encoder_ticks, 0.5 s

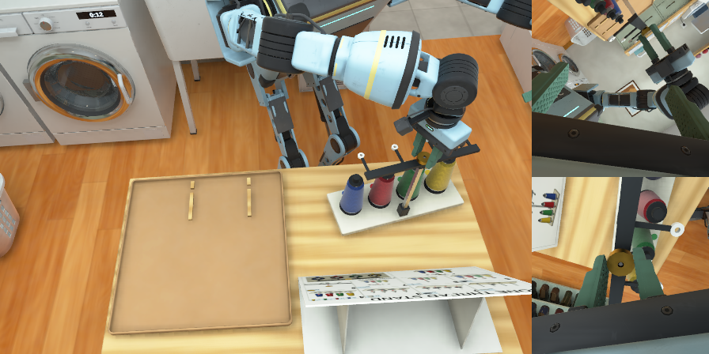R joints 149 9 -117 63 -55 87 128, 599 -80 259, 1 -2 -100, -99 -13 -1, 29. L joints 116 28 -56 41 134 -105 52, 616 184 317, -27 -89 -38, 50 -46 73, 110. Torso joints 380. Base. Camera 950 -582 1008, -52 21 -83, 46 89 -6
3745,2151,722,2763,1417,3042,3505,29,3368,2363,1406,2517,3575,859,2640,110,380,0,0,2048

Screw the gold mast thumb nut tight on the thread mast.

3745,2151,722,2760,1417,3044,3504,60,3368,2362,1406,2516,3575,859,2639,110,380,0,0,2048
